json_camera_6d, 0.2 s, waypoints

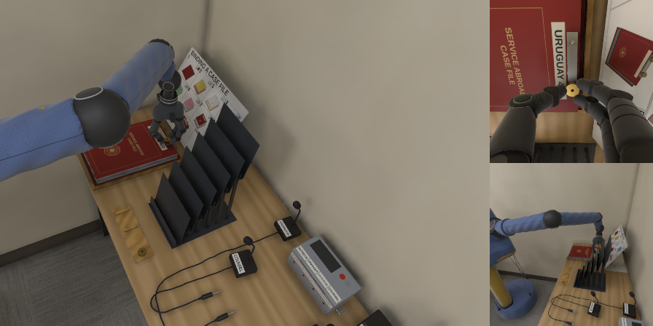R -293 -93 1318, -19 66 72, 86 -25 45, 13, tips 0 -20 177, 15 18 178, -15 15 177. Base. Camera 1014, 18 -66 -73
{"arm": {"position": [-0.293, -0.093, 1.318], "rotation": [-0.476, -0.706, 0.524, 0.859, -0.247, 0.448], "gripper": 0.013, "thumb": [0.000, -0.020, 0.177], "index": [0.015, 0.018, 0.178], "middle": [-0.015, 0.015, 0.177]}, "base": [0.000, 0.000, 0.000]}

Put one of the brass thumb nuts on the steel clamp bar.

{"arm": {"position": [-0.292, -0.096, 1.319], "rotation": [-0.477, -0.707, 0.522, 0.859, -0.250, 0.447], "gripper": 0.015, "thumb": [0.000, -0.021, 0.177], "index": [0.015, 0.020, 0.178], "middle": [-0.015, 0.016, 0.177]}, "base": [0.000, 0.000, 0.000]}
